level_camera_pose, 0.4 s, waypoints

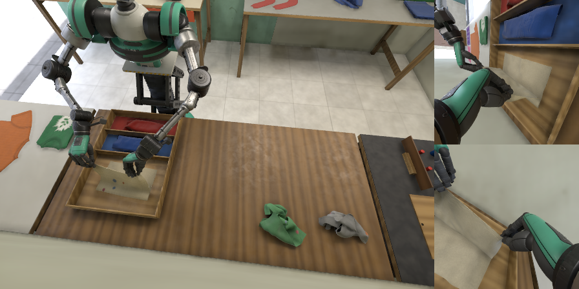R -563 820 341, 11 89 -44, -3 -44 -90, 0, tips 15 48 123, 23 52 126, 5 48 126, -13 47 121, -28 49 110. L -344 815 298, -16 82 -55, 82 -20 -54, 0, tips 15 -48 123, 23 -54 127, 3 -50 127, -13 -47 121, -27 -49 110. Base. Camera 962, 1 88 48, 100 -1 0
R359705335511589456497456410000t500500500i500500500m500500500r500500500l500500500 L414704325484582445582480446000t500500500i500500500m500500500r500500500l500500500 B500500500

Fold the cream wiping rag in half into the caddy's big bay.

R357694321510586451496451413000t504527485i496478490m499490494 L412693311479576438589489457000t504473485i496522490m502512493
